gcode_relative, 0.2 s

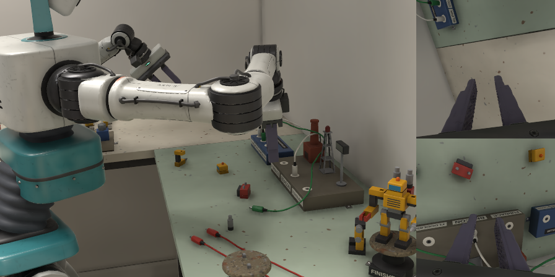R 500 -274 899, 24 19 -95, 57 76 30, 31. L 549 209 955, 59 -22 -77, -66 41 -63, 31. Base. Camera -328 -1183 1348, 54 78 -31, 81 -59 -5

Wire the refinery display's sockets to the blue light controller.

T1 G91 G1 X-23.8 Y-34.4 Z-4.4 A6.2 B9.5 C-4.7 S30.8
